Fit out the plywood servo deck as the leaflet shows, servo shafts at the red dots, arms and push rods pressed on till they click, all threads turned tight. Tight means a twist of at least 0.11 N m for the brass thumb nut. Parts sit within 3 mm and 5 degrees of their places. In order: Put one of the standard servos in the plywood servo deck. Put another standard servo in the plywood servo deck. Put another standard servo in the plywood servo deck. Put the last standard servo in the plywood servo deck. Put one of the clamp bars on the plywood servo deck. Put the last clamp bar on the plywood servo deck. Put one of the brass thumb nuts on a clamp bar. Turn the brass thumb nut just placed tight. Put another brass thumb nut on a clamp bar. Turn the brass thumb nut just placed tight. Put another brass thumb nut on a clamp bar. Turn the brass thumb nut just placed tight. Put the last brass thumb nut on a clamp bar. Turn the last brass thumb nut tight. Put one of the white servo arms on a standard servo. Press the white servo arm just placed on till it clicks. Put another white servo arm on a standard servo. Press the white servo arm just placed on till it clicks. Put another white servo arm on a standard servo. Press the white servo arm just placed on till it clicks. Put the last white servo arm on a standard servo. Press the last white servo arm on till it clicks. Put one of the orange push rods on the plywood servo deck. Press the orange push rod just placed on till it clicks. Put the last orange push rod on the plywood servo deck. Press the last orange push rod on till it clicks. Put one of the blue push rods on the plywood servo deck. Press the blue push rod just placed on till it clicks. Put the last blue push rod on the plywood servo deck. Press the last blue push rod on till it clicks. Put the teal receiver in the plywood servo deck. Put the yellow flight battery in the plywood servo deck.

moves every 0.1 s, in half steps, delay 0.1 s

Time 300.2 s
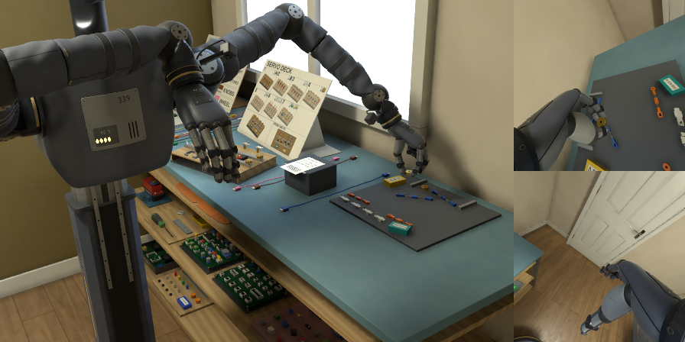C523 R483590483500600499553500415096t515488623i521606624m504606625r487607622l472604602e406542454 L599656611500600501413500549013t515467625i524441625m507438626r490457556l478458551e522555640

L410500410499548502500
L411500411497548501500
L409500412499550502500e490504508
L409498412499550502500
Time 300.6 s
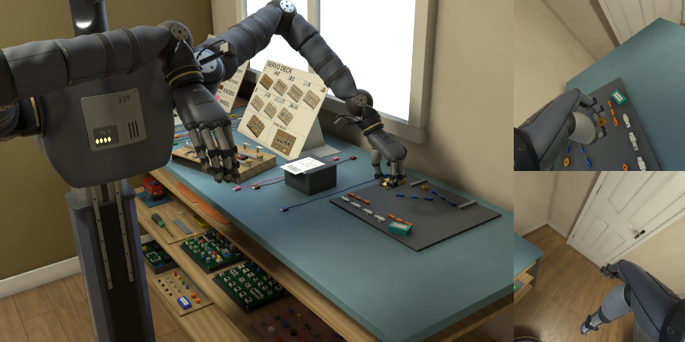C523 R483590483500600499553500415096t515488623i521606624m504606625r487607622l472604602e406542454 L580655592501600500436500576013t515467625i524441625m507438626r490457556l478458551e518553642

L410498413499548502500
L410500413499548502500
L409500412499550502500
L412498414499548502500
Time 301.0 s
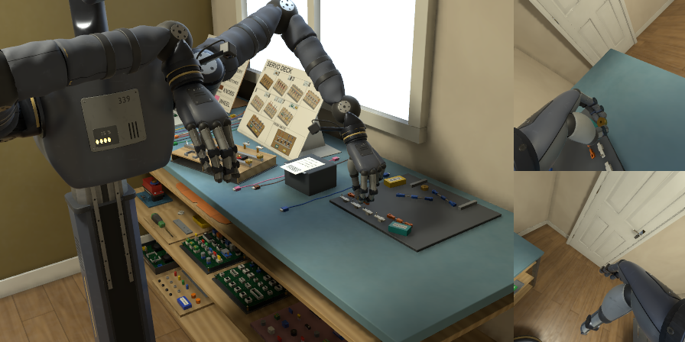C523 R483590483500600499553500415096t515488623i521606624m504606625r487607622l472604602e406543454 L561655573501600500467500594013t515467625i524441625m507438626r490457556l478458551e519552641

L420498423500542500500e531504472
L432500435500536500500
L450498451499526502500
L468498469499516502500
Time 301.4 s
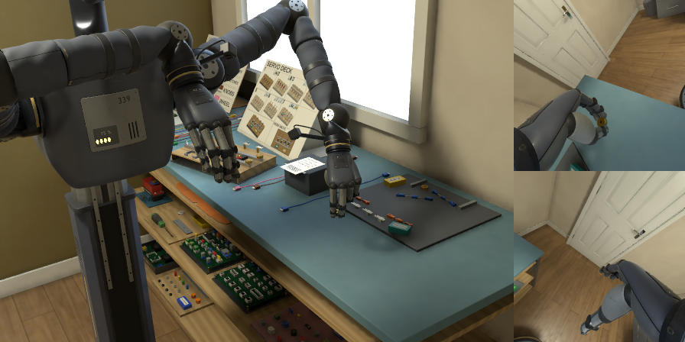C523 R483590483500600499553500415096t515488623i521606624m504606625r487607622l472604602e406542454 L544655557501600500499500600013t515467625i524441625m507438626r490457556l478458551e525552635

L486498484
L494500494
L498500499499502502500
hold
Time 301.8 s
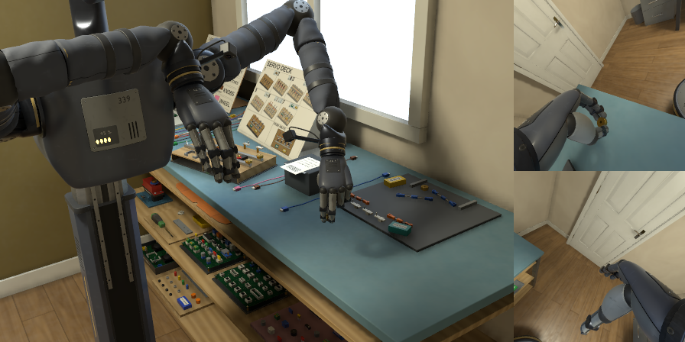C523 R483590483500600499553500415096t515488623i521606624m504606625r487607622l472604602e406543454 L539655553500600500506500600013t515467625i524441625m507438626r490457556l478458551e528553632

hold
hold
B497500500
B492500500
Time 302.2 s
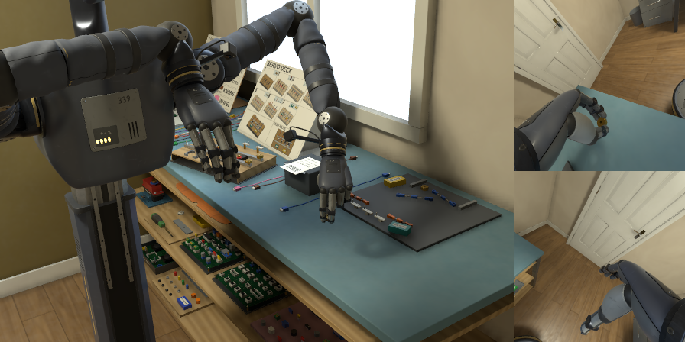C523 R483590483500600499553500415096t515488623i521606624m504606625r487607622l472604602e406543454 L539655552500600500507500600013t515467625i524441625m507438626r490457556l478458551e528553633

B486500500
B479500500
B473500500
Lt502484495 B468500500
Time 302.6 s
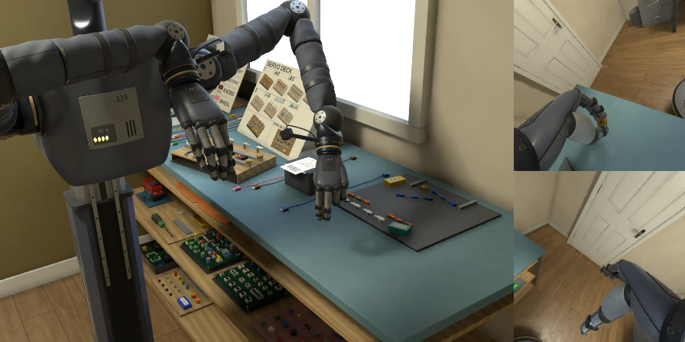C523 R480590487500600500553500415096t515488623i521606624m504606625r487607622l472604602e403543458 L537655557500600500507500600013t515467625i524441625m507438626r490457556l478458551e525553637

B463500500
B457500500
B452500499
B447500499
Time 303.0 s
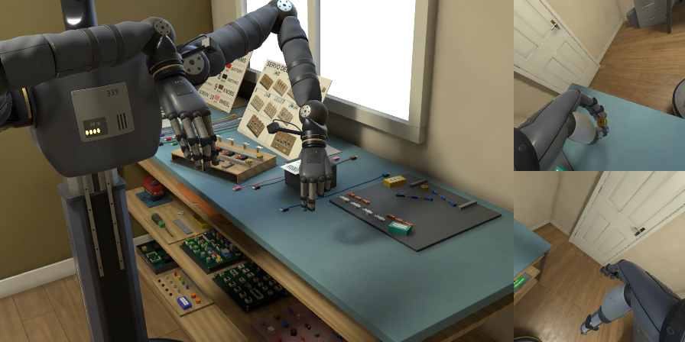C523 R472590500500600500553500415096t515488623i521606624m504606625r487607622l472604602e395543472 L528655570500600500507500600013t516467625i524441625m507438626r490457556l478458551e516553651

B443500500
B440500500
B437500500
B433500500
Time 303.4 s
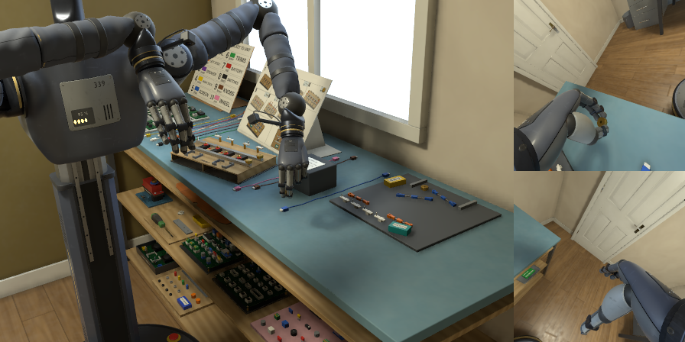C523 R459590521500600499553500415096t515488623i521606624m504606625r487607622l472604602e382543492 L515655591500600500507500600013t516467625i524441625m507438626r490457556l478458551e504553671

B430500500
B429500499
B427500499
B426500500
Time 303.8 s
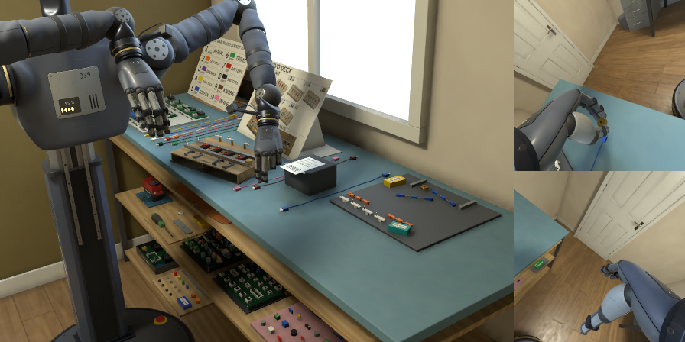C523 R444590546500600499553500415096t515488623i521606624m504606625r487607622l472604602e367543517 L500655616500600500507500600013t516467625i524441625m507438626r490457556l478458551e488553696

B425500500
B425500500
B426500499
B427500499
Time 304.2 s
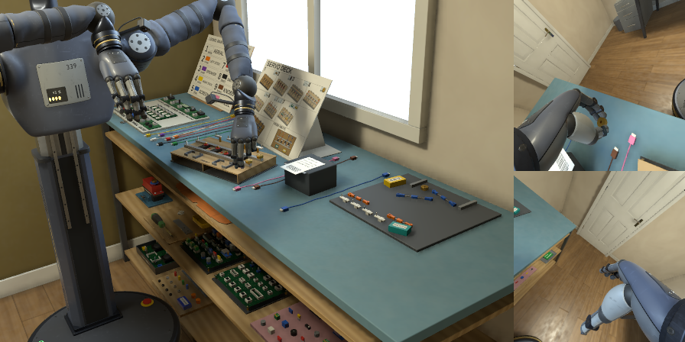C523 R427590573500600499553500415096t515488623i521606624m504606625r487607622l472604602e350543545 L483655643500600500507500600013t516467625i524441625m507438626r490457556l478458551e472553723

B428500500
B430500500
B433500500
L500500500 B436500499
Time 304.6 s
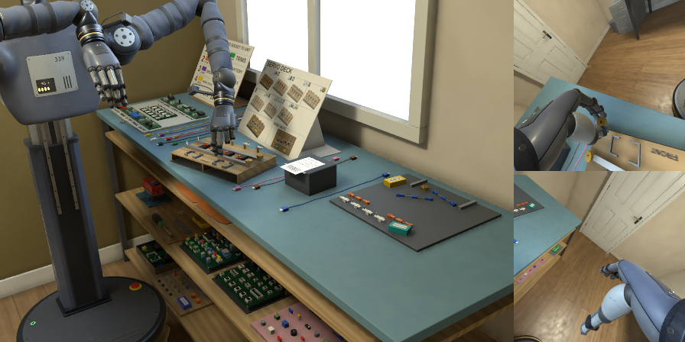C523 R410590600500600499553500415096t515488623i521606624m504606625r487607622l472604602e333543571 L467655669500600500507500600013t516467625i524441625m507438626r490457556l478458551e455553750

B439500500
B442500500
B446500500
B451500500
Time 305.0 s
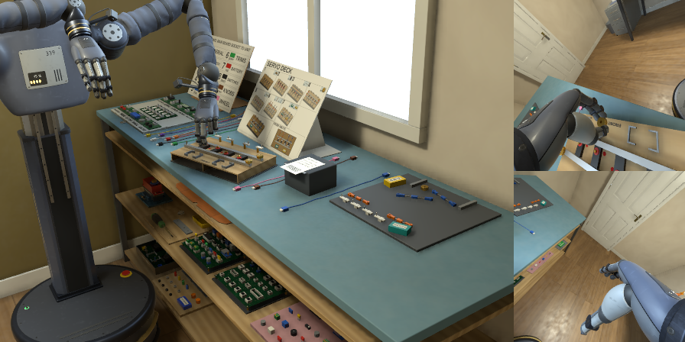C523 R396590623500600499552500415096t515488623i521606624m504606625r487607622l472604602e319543594 L453655692500600500507500600013t516467625i524441625m507438626r490457556l478458551e442553772

B456500500
B462500500
B467500499
B472500499
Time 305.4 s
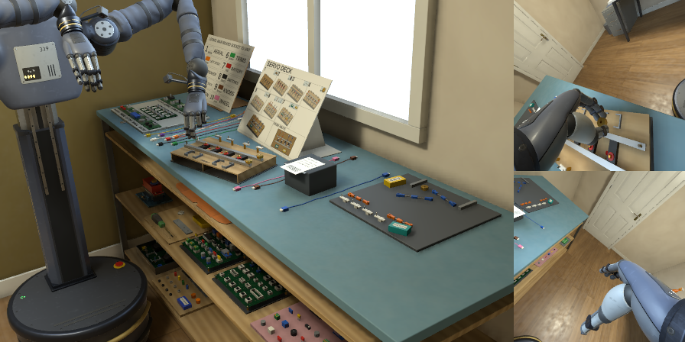C523 R386590639500600499552499415096t515488623i521606624m504606625r487607622l472604602e309543610 L443655709500600500507500600013t516467625i524441625m507438626r490457556l478458551e431553789

B478500500
B484500500
B490500500
hold
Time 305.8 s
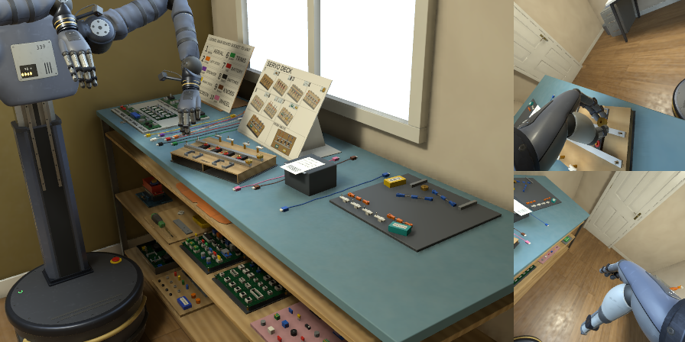C523 R381590648500600499552499415096t515488623i521606624m504606625r487607622l472604602e304543619 L437655717500600500507500600013t516467625i524441625m507438626r490457556l478458551e426553797

hold
hold
hold
hold
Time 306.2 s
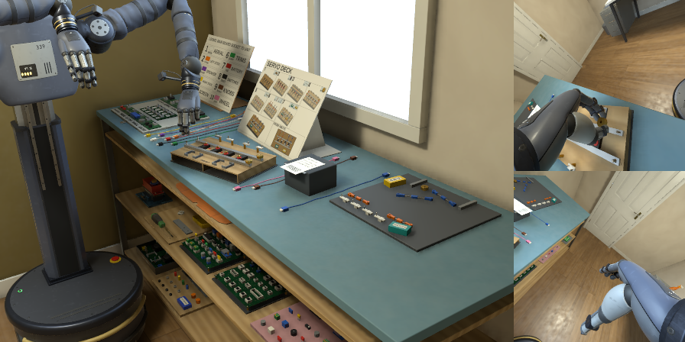C523 R381590648500600499552500415096t515488623i521606624m504606625r487607622l472604602e303543619 L437655717500600500507500600013t516467625i524441625m507438626r490457556l478458551e426553798

hold
hold
hold
L499502506
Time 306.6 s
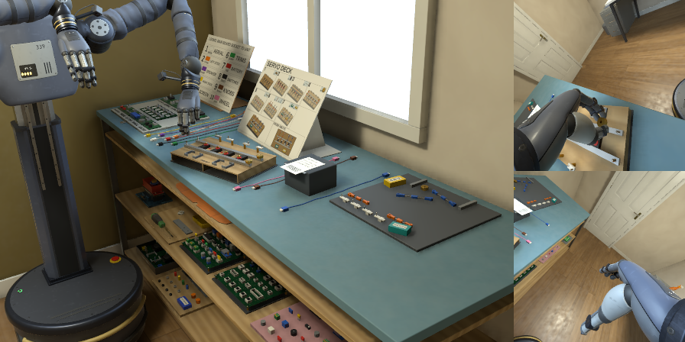C523 R380590648500600499552500415096t515488623i521606624m504606625r487607622l472604602e303543619 L437655718500600500507500600013t516467625i524441625m507438626r490457556l478458551e426553798

L496504514
L493508519500498500500
L493516519
L493522515
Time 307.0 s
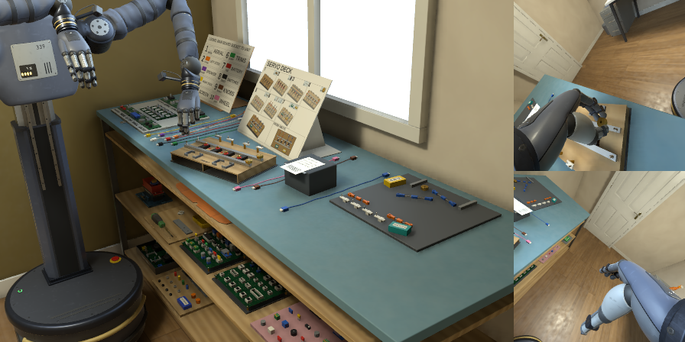C523 R380590648500600499552500415096t515488623i521606624m504606625r487607622l472604602e303543619 L436656720500600500507500600013t516467625i524441625m507438626r490457556l478458551e425553799

L498522508
L500518504
L499512502
hold
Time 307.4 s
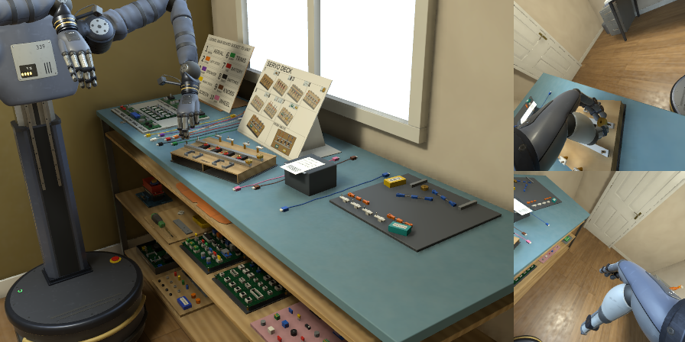C523 R381590648500600499552500415096t515488623i521606624m504606625r487607622l472604602e303543619 L436660722500600500507500600013t516467625i524441625m507438626r490457556l478458551e425556799

hold
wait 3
L500502500
L500506500501498498500
L498508499t500484495
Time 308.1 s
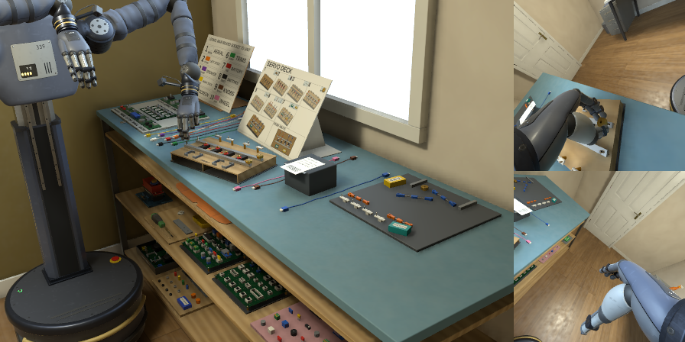C523 R380590648500600499552500415096t515488623i521606624m504606625r487607622l472604602e303543619 L436661722500600500507500600013t516467625i524441625m507438626r490457556l478458551e426556799

L498510499
L497514501
L499516502
L500512500
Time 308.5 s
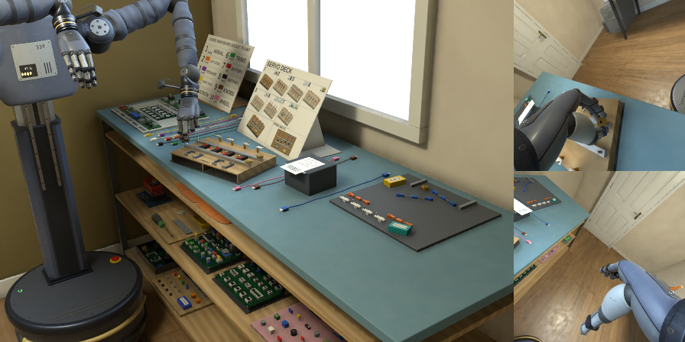C523 R380590648500600499552500415096t515488623i521606624m504606625r487607622l472604602e303543619 L435664722500600500506500600013t515467625i524441625m507438626r490457556l478458551e427557798

L500508500
L500504500
hold
hold
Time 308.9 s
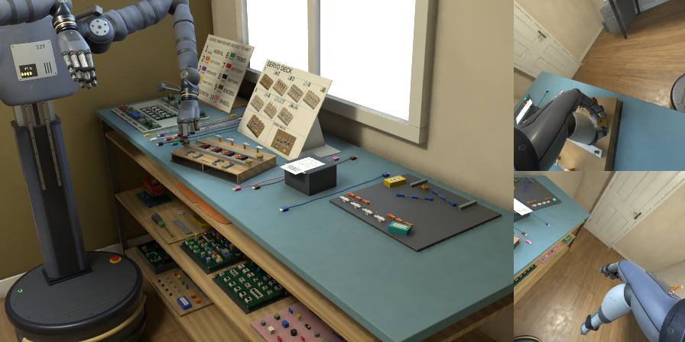C523 R380590648500600499552500415096t515488623i521606624m504606625r487607622l472604602e303543619 L435665722500600500506500600013t515468625i524441625m507438625r490457556l478458551e428558797

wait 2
L503502499500514500500t501481494i498508497m499510496
L503502499500534500500t501480493i498509497
L503502499500562500500
L503502499500586500500
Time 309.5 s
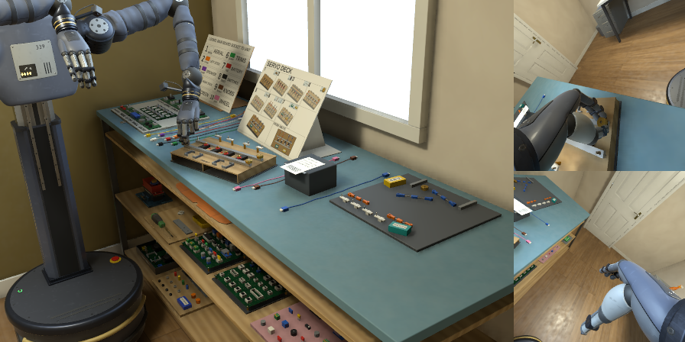C523 R380590648500600499552500415096t515488623i521606624m504606625r487607622l472604602e303543619 L435666722500600500517500599012t516468625i524441625m506439625r490457556l478458551e427561799

L503502499500600500500
L501502498500604500500
L501502498500604500500
L501502498500602500500
